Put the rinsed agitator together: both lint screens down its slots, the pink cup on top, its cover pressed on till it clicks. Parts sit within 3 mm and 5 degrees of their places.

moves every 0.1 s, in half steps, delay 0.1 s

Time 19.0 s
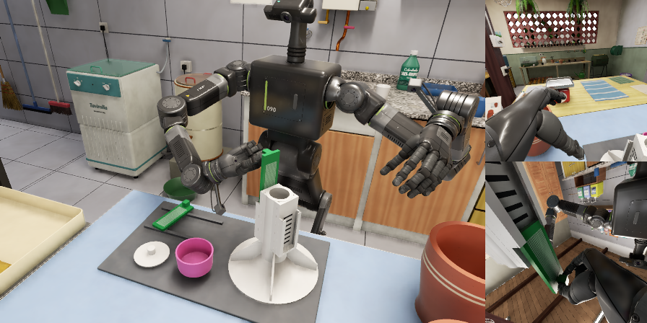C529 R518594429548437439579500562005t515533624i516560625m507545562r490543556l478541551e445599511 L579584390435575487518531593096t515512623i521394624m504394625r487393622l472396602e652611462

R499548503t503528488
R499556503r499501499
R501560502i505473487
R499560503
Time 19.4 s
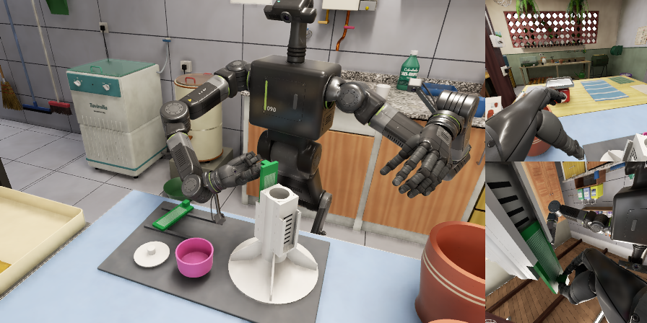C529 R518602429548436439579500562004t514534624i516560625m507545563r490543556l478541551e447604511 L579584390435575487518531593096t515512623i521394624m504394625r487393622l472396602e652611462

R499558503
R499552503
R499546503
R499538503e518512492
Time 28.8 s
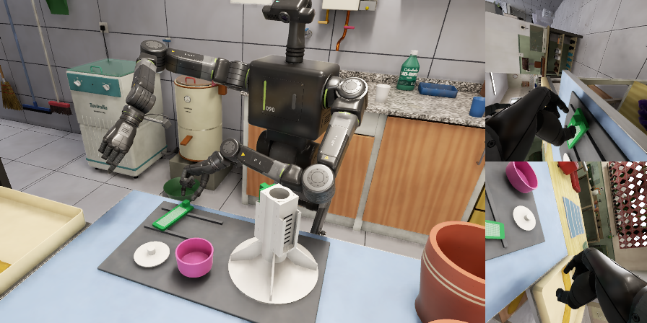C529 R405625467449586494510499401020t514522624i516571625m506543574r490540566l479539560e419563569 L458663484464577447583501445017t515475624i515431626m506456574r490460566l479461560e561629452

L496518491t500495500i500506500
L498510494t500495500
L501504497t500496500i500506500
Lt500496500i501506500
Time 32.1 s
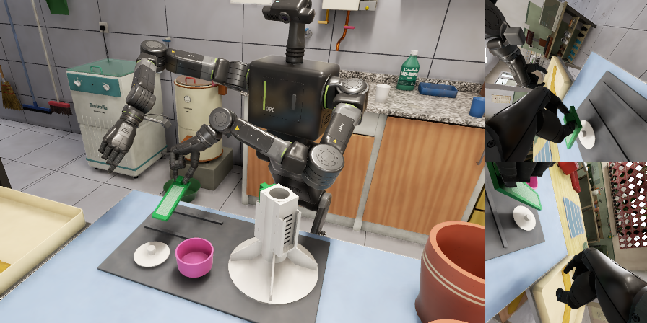C529 R405625467449586494510499401020t514522624i516571625m506543574r490540566l479539560e419563569 L458629459483589458594503467006t515468624i516441625m506455562r490458556l478458551e558608441

L515404431527470493500
L519408431526470494500
L523410430526472496500
L527412430527472497500
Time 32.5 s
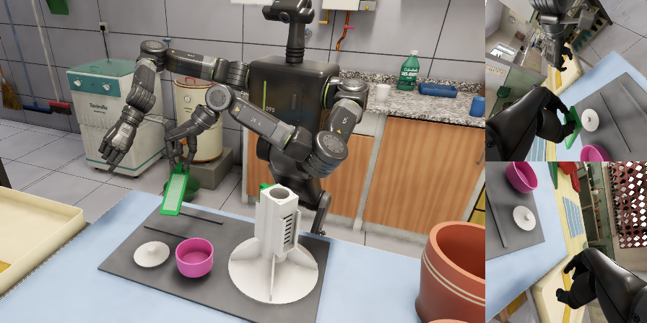C529 R405625467449586494510499401020t514522624i516571625m506543574r490540566l479539560e419563569 L461612447494596472599502486006t515468624i516441625m506455562r490458556l478458551e557597438

L531414429527472497500
L537416428530470499500e511446489
L543416426530470500500
L548420428529472501500
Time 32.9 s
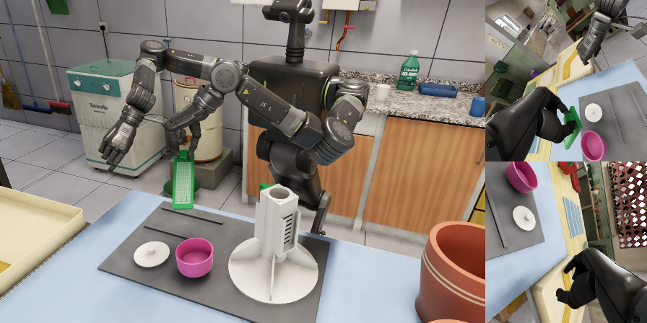C529 R405625467449586494510499401020t514522624i516571625m506543574r490540566l479539560e419563569 L468593431499600495600501509006t515468624i516441625m506455562r490458556l478458551e559587436

L553424430529474503500
L562428431530474505500
L570434430531474507500
L580444432529474507500
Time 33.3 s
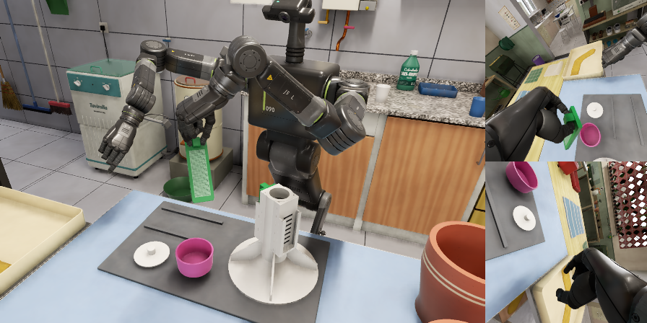C529 R405625467449586494510499401020t514522624i516571625m506543574r490540566l479539560e419563569 L479578418496599516596500528006t515468624i516441625m506455562r490458556l478458551e563578434

L587454438530476509500
L597466442531476511500
L602476449531478513500
L609492459530478516500e586528482
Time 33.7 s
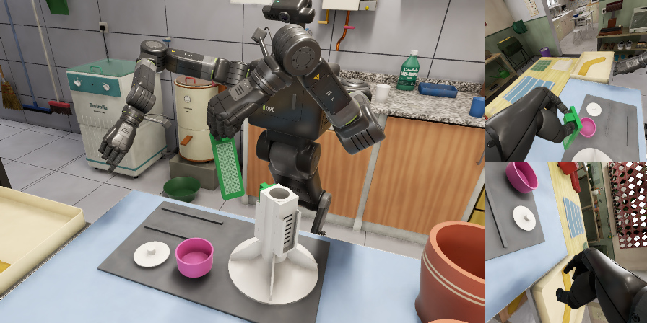C529 R405625467449586494510499401020t514522624i516571625m506543574r490540566l479539560e419563569 L494570407486593533591499542006t515468624i516441625m506455562r490458556l478458551e573576431

L612504467530480516500e592542488
L616520476529482518500
L611532486530484520500
L604542496526486522500
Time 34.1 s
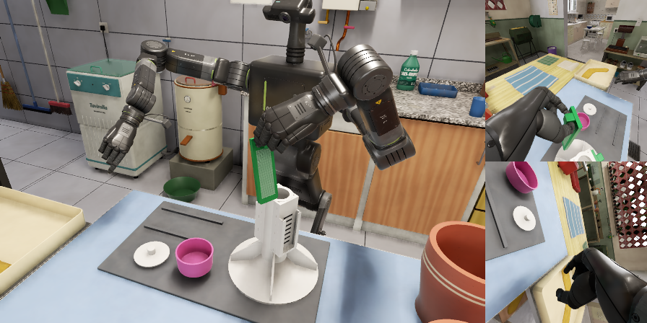C529 R405625467449586494510499401020t514522624i516571625m506543574r490540566l479539560e419563569 L518571400467580550583499556006t515468624i516441625m506455562r490458556l478458551e592585428

L593548505524488521500
L574546511518492517500
L553540513514496512500
L531532513508498508500
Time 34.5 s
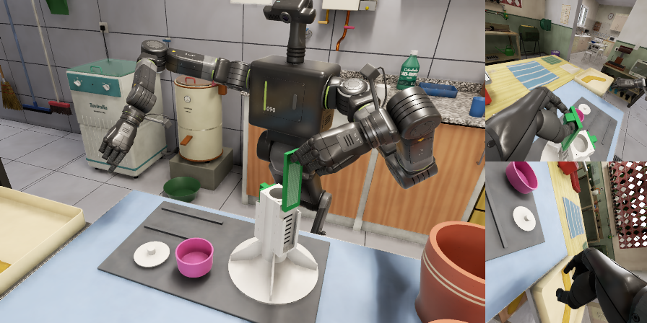C529 R406625467449586494510499401020t514522624i516571625m506543574r490540566l479539560e419563569 L535580401453567558578501562006t515468624i516441625m506455562r490458556l478458551e611600433

L514522514
L504514509
L502506504
L501502502502500499500
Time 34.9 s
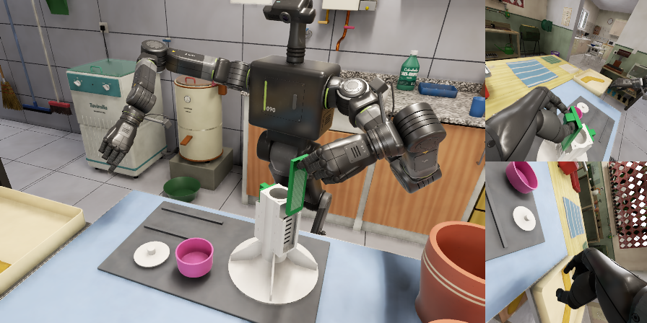C529 R406625467449586494510499401020t514522624i516571625m506543574r490540566l479539560e419563569 L538585403451564559578502563006t515468624i516441625m506455562r490458556l478458551e617606436

hold
hold
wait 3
L500498504
hold
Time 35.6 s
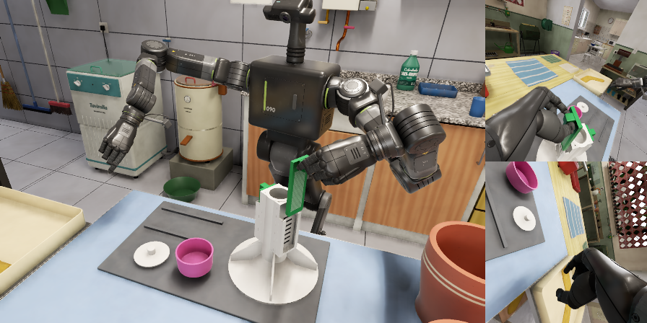C529 R406625467449586494510499401020t514522624i516571625m506543574r490540566l479539560e419563569 L538585403451564559578501563006t515468624i516441625m506455562r490458556l478458551e617606436

hold
hold
L494504511498500501500
L489510520
L491516519
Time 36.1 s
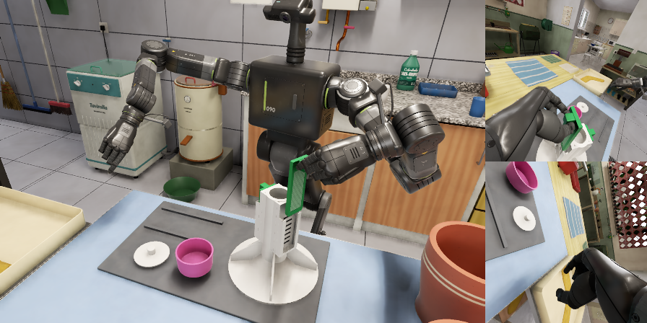C529 R406625467449586494510499401020t514522624i516571625m506543574r490540566l479539560e419563569 L537586403451564559578501563006t515468624i516441625m506455562r490458556l478458551e617606436

L496514510
L500520504
L501520502
L501514502
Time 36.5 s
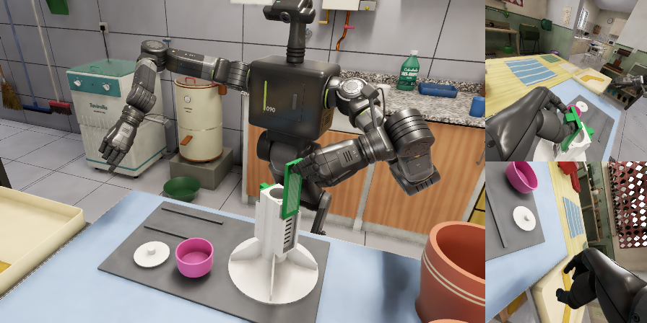C529 R406625467449586494510499401020t514522624i516571625m506543574r490540566l479539560e419563569 L536589406451564559578502563006t515468624i516441625m506455562r490458556l478458551e618609438

L501504502
hold
hold
L503510501t501483495i503517494m500500501
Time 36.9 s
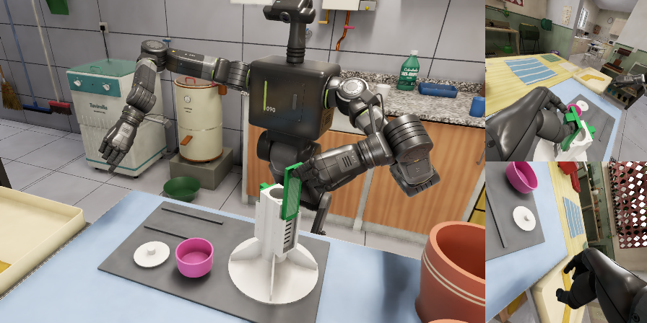C529 R406625467449586494510499401020t514522624i516571625m506543574r490540566l479539560e419563569 L536591406451564559578502563006t515468624i516441625m506455562r490458556l478458551e619610438

L502522499t502474490i505526488l500500501
L502538499t502472489i505528487
L501548502t502471488i505529486
L501556502l501500500
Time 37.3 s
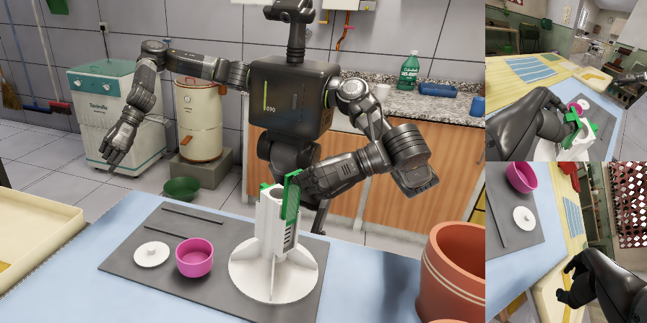C529 R406625467449586494510499401020t514522624i516571625m506543574r490540566l479539560e419563569 L536596405451564559578502563005t515468624i516441625m506455563r490457556l478458551e620612440

L501558502m500500499
L499560503
L500558504
L500552504
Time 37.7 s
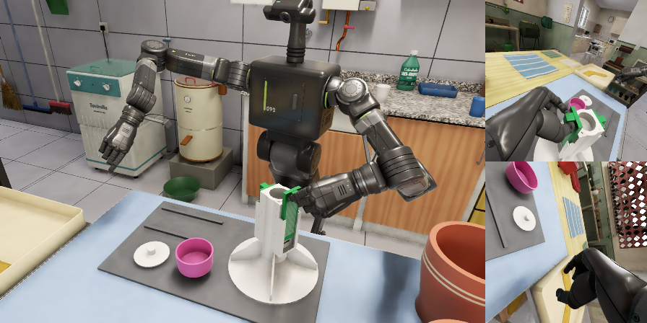C529 R406625467449586494510499401020t514522624i516571625m506543574r490540566l479539560e419563569 L536607405451564559578502563005t516467624i517441625m506455563r490457556l478458551e622618443

L499544503
L499536503
L499530503
L500520504
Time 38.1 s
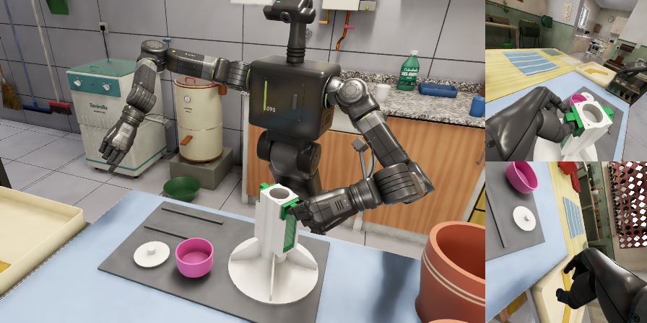C529 R406625467449586494510499401020t514522624i516571625m506543574r490540566l479539560e419563569 L536617405450564559578502563005t516467624i517441625m506455562r490457556l478458551e623622446

hold
hold
hold
Rt501498501i499503500m500500501
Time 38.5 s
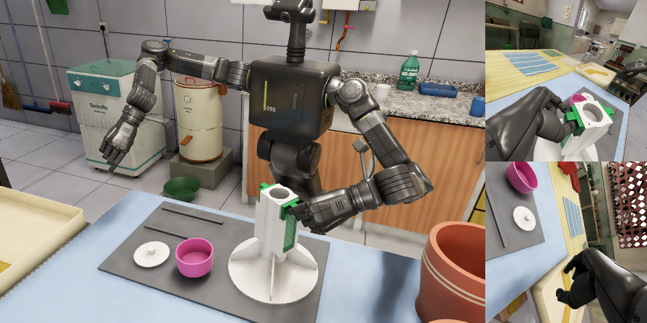C529 R406625467449586494510499401020t514522624i516571625m506543574r490540566l479539560e419563569 L536617405450564559578503563004t517467624i517441626m506455562r490457556l478458551e623622446

Rt500485502i500519499m499503510r500500506l500500501
Rt499466498i500539493m498527535r499507527l500500515
Rt499455489i503544488m498565538r496545547l497520540
Rt500459482i504534486m499578520r495580534l492562538
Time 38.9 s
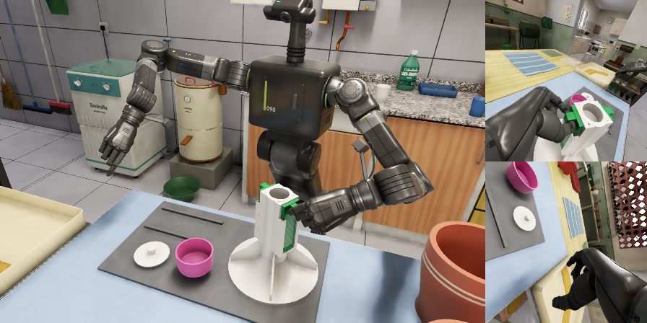C529 R406625467449586494510499401049t514506626i515592624m505548590r491540576l479538564e419563569 L536617405450564559578503563004t517467624i517441626m506455562r490457556l478458551e623622446

Rt501474484r499574511l490583506
Ri503511492l493558487
Rm500510495r502515493l500523485
Rt500498497r501510494l500508491
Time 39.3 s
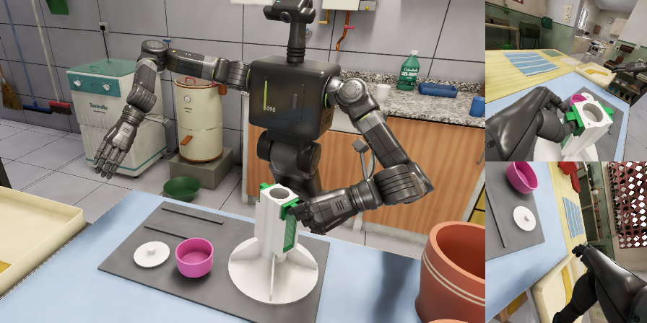C529 R406625467449586494510499401096t515464608i520628609m504626611r487623609l469618591e419563569 L536617405450564559578503563004t517467624i517441626m506455562r490457556l478458551e623622446

R507500495t500507506i501493506m500496505r501499503l502498502 L497512503
R516502487500498500500t500511509i501490508m500491508r500497504l501498503 L497500503
R537508474500492500500t500506505i500497502m500498501r500495504 L499496503t500486495i501516494
R559512460500484500500t500499499i500499501m500498501l501497502 L499496503t501500500i501500500
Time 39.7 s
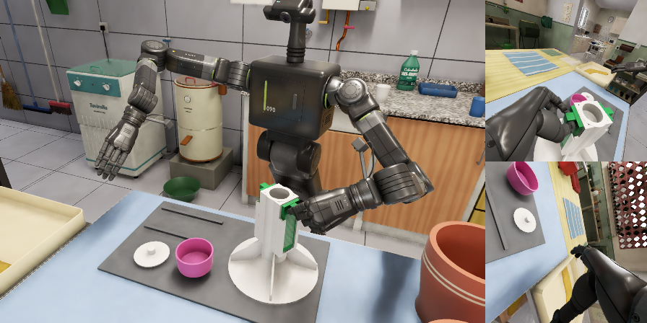C529 R408626466449586494511499401096t515471613i521622613m504623615r487624610l471618591e419563568 L536617405451564559578502563005t516467624i517441626m506455562r490457556l478458551e623622446

R579514450500476500500t501500500i500496504m500495504r500495504 L502494499t501501500i501499500
R591518443500472500500t500501501i500496504m500496504l501497503 L510488494t501501500i501498500
R596518439500470500500t500503502i500495503m500496503 L523478482t501501500i500498500
R596520439500470500500t500503502e515500427 L536470468t501502500i500498500
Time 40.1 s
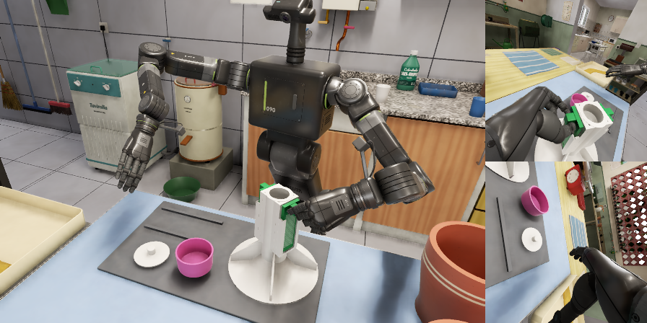C529 R424629454450586486527500404096t515472614i521620616m504620617r487620614l472616594e420563558 L537616404451564559578502563009t517470624i517438626m506455562r490457556l478458551e622621446

R594520439500470500500t500503502e519500425 L549478462t499507500i499492500m500501504r500500503l500502502
R592522440500470500500t500506503i500495502m500497501e521506426 L555494466t498507500i498491499m500502507r500501504l500501503
R594524439500470500500t500501500i500501500m500499500e528506421 L552510474m500501508r500503504l501502506
R594524439499470498500m500501500 L541518485m500500506r500502505
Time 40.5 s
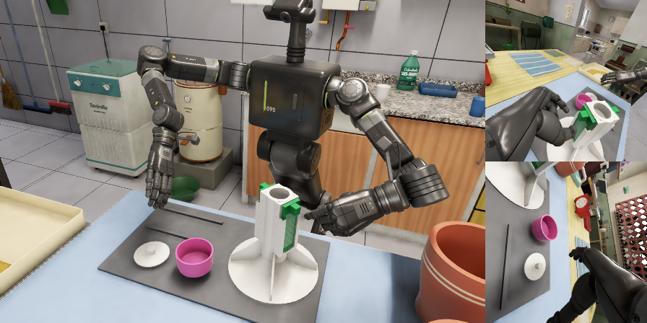C529 R441633443454586477545501411096t515476616i521616617m504618618r487619614l472615594e423564543 L546613397451564559578502563017t516475624i516431626m506456566r490458558l478459553e624617444

R590524439499470498500t500498499i500502499 L529516492m500500505r500500504l500500503
R587528438499470498500m500501500 L516512498r500499503l500500502
R584532441500470500500 L509506501r500500502l500500502
R578532444498472501500e550512427 Lr500500502
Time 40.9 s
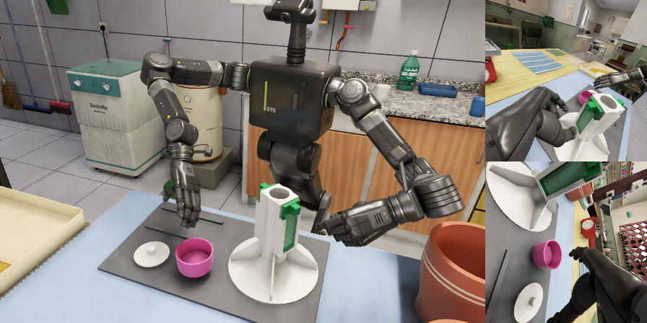C529 R463640427461586467565501424096t515476616i521617617m504618618r487619614l472615594e431566527 L553616394451564559578502563020t516477624i515428625m506457574r490459564l478460558e626617445

R566534451498476501500e548514437
R549534460500482500500 Lr500500501
R530530473499488498500
R514526486499492498500
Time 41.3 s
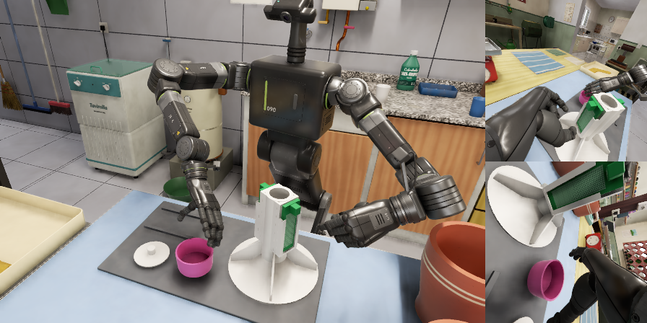C529 R476647417466586462576501435096t515476616i521617617m504618618r487619614l472615594e440569514 L553617394451564559578502563020t515477624i515428625m506457574r490460566l478460559e627617445

R504516494
hold
hold
hold
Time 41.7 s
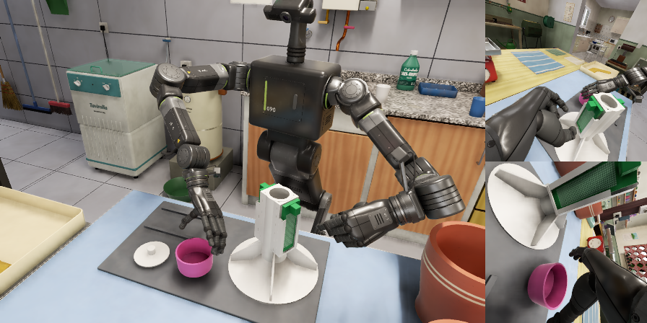C529 R477651415467586461577500437096t515476616i521617617m504618618r487619614l472615594e443572511 L553617394451564559578502563020t515477624i515428625m506457574r490460566l478460559e627617445

hold
hold
R496498506
hold
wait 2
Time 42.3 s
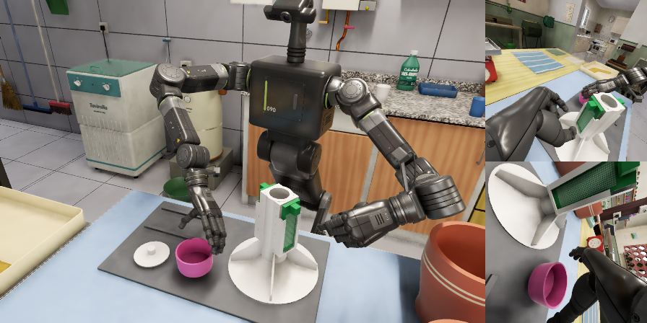C529 R476651416467586461577500437096t515476616i521617617m504618618r487619614l472615594e442572511 L553617394451564559578502563020t515477624i515428625m506457574r490460566l478460559e627617445

R498504501
R496514500
R492528497
R491536495498500501500
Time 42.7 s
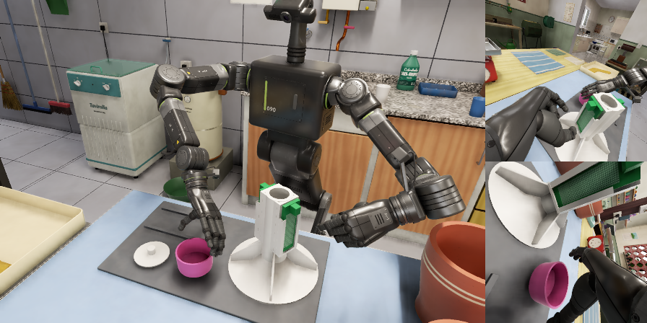C529 R476653415468586461577500437096t515476616i521617617m504618618r487619614l472615594e443573511 L553617394451564559578502563020t515477624i515428625m506457574r490460566l478460559e627617445

R493536494
R494530496t500501501i500498501m500497502r500496502l500498502e501540497
R495520498t500505503i500496503m500494503r500494504l500495504
R496514500m500494503
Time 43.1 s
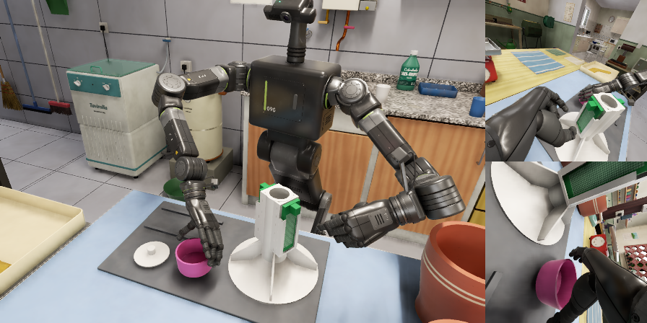C529 R475660414467586460577500437096t515476617i521616617m504617619r488617616l472614595e443579510 L553617394451564559578502563020t515477624i515428625m506457574r490460566l478460559e627617445

Ri500496503m500495503r500495503l500495503
Rt500502501i500495503m500496503r500494503l500495503
Ri500495503m500496503r500494503l500495504
Rt500502501i500494503m500495502r500495502l500496503
